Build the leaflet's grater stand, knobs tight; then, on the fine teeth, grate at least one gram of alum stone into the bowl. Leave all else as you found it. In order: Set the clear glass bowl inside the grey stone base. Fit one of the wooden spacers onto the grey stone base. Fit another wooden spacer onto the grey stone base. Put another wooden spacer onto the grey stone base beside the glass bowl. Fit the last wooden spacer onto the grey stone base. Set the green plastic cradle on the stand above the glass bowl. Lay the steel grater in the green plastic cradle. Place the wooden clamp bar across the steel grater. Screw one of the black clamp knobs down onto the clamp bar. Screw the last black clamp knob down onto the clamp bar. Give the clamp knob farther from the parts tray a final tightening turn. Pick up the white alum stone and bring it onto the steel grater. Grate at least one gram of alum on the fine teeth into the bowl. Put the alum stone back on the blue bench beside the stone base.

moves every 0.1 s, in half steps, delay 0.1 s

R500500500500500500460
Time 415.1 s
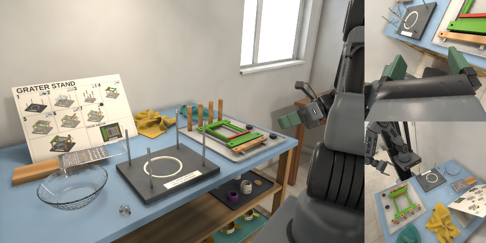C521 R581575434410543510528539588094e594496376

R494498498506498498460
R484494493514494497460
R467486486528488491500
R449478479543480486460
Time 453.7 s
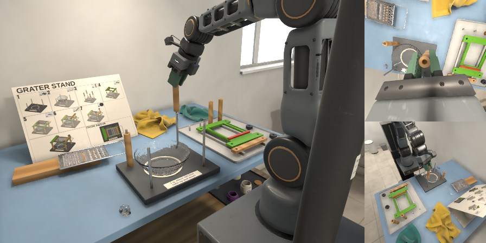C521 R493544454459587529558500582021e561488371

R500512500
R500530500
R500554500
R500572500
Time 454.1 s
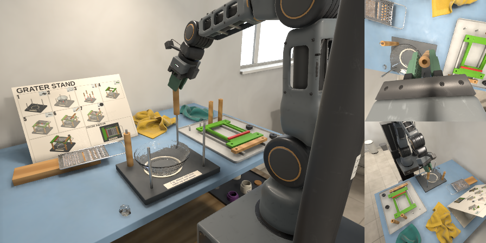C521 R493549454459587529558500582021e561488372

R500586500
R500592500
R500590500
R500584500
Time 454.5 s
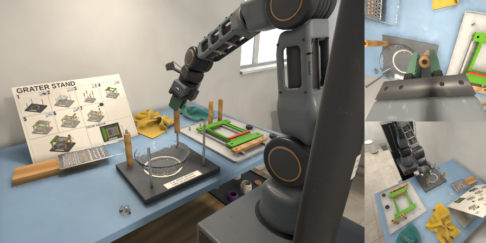C521 R493568454459587529558500582021e558489376

R500570500
R500554500
R500532498
R500516500
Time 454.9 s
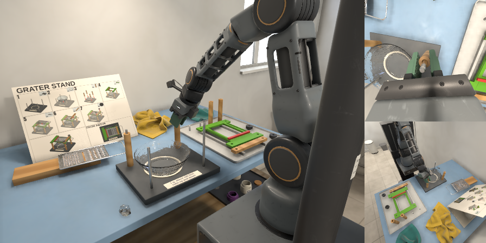C521 R493582454459587529558500582021e553490383

hold
hold
R498502500500500500517
hold
hold
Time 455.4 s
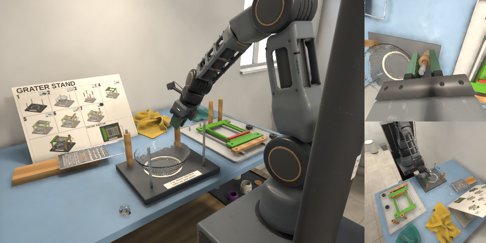C521 R493583454459586529558500582021e553491383

hold
hold
hold
R500498500
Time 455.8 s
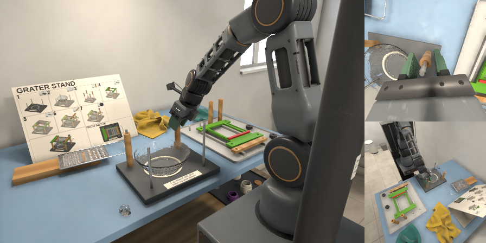C521 R493583454459586529558500582038e552491384

R502490500
R502478498
R504460498
R506442498
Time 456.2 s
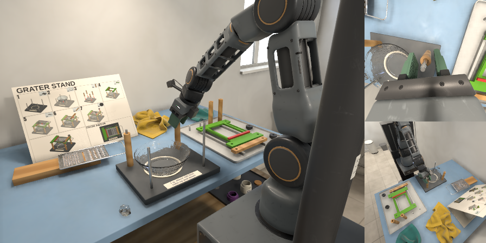C521 R493580454459586529558500582038e553490382

R508428500500502500500
R512420509498506500500
R523430529498510500500
R535450552500512500500
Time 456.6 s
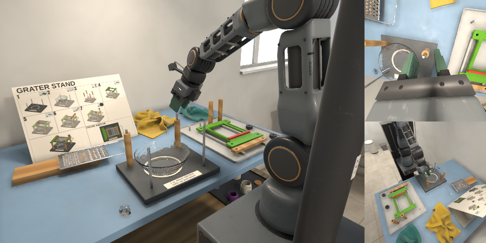C521 R496564456460587530560500580038e558489376

R546470576500516498500
R557486593498520498500
R561498603498520500500
R565502607500520500500
